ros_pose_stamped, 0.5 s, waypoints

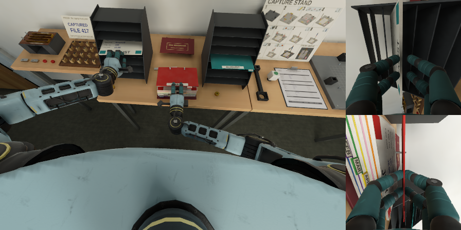R 496 7 99, 100 3 -7, 7 1 100, 0, tips 19 -5 130, 19 7 131, -19 7 131, -19 -5 130. L 595 301 169, 96 6 -28, -28 -2 -96, 12, tips 19 14 131, 19 -14 131, -19 -14 131, -19 15 131. Base. Head 4 67. Camera 111 5 615, 39 2 -92, 6 -100 0
right_pose: {position: {x: 0.4958, y: 0.0066, z: 0.0991}, orientation: {x: 0.508, y: 0.528, z: 0.485, w: 0.478}}
right_gripper: {position: 0.0000}
right_thumb: {thumb_x: 0.0186, thumb_y: -0.0052, thumb_z: 0.1303}
right_index: {index_x: 0.0186, index_y: 0.0072, index_z: 0.1307}
right_middle: {middle_x: -0.0186, middle_y: 0.0070, middle_z: 0.1305}
right_ring: {ring_x: -0.0186, ring_y: -0.0055, ring_z: 0.1299}
left_pose: {position: {x: 0.5954, y: 0.3013, z: 0.1689}, orientation: {x: -0.583, y: 0.547, z: -0.413, w: 0.437}}
left_gripper: {position: 0.0123}
left_thumb: {thumb_x: 0.0187, thumb_y: 0.0143, thumb_z: 0.1312}
left_index: {index_x: 0.0186, index_y: -0.0142, index_z: 0.1312}
left_middle: {middle_x: -0.0186, middle_y: -0.0144, middle_z: 0.1312}
left_ring: {ring_x: -0.0186, ring_y: 0.0146, ring_z: 0.1312}
base: {forward: 0.0000, left: 0.0000, turn_left: 0.000}
head: {pan: 0.063, tilt: 1.166}

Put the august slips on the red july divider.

right_pose: {position: {x: 0.4978, y: 0.0066, z: 0.0978}, orientation: {x: 0.533, y: 0.555, z: 0.454, w: 0.449}}
right_thumb: {thumb_x: 0.0186, thumb_y: 0.0089, thumb_z: 0.1232}
right_index: {index_x: 0.0186, index_y: -0.0197, index_z: 0.1137}
right_middle: {middle_x: -0.0186, middle_y: -0.0190, middle_z: 0.1136}
right_ring: {ring_x: -0.0186, ring_y: 0.0165, ring_z: 0.1160}
left_pose: {position: {x: 0.6231, y: 0.3026, z: 0.1696}, orientation: {x: -0.580, y: 0.547, z: -0.413, w: 0.440}}
left_gripper: {position: 0.0126}
left_index: {index_x: 0.0186, index_y: -0.0147, index_z: 0.1316}
left_middle: {middle_x: -0.0186, middle_y: -0.0145, middle_z: 0.1311}
left_ring: {ring_x: -0.0186, ring_y: 0.0148, ring_z: 0.1313}
base: {forward: 0.0000, left: -0.0001, turn_left: 0.000}
